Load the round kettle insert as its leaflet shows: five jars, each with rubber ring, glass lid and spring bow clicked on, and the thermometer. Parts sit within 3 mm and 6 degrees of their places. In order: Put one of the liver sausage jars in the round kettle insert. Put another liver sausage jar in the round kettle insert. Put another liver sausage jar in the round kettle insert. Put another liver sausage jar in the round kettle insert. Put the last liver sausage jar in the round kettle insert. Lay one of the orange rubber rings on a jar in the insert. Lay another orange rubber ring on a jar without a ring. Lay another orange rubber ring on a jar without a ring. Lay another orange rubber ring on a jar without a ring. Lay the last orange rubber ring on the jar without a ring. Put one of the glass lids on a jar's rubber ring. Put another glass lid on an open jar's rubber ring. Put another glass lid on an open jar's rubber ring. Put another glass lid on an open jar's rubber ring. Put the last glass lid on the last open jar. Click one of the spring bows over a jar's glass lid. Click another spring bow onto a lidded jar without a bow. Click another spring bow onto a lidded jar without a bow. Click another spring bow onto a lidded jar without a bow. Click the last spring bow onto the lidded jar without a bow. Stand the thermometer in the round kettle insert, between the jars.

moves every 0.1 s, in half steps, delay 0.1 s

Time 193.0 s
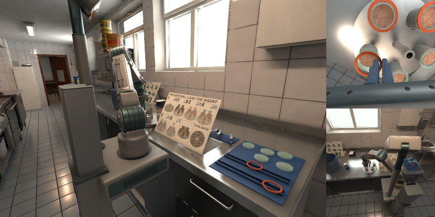C514 R460578549512599498598488486006e441478473

R499512502
R497516501500500496500
R500514500
R503510499501500503500
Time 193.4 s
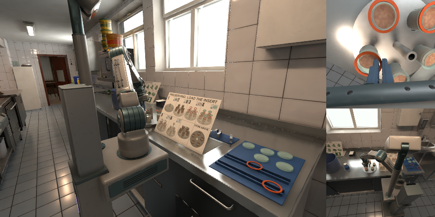C514 R460580549514599498598486486006e440479474

R504506500501500505500
hold
hold
hold
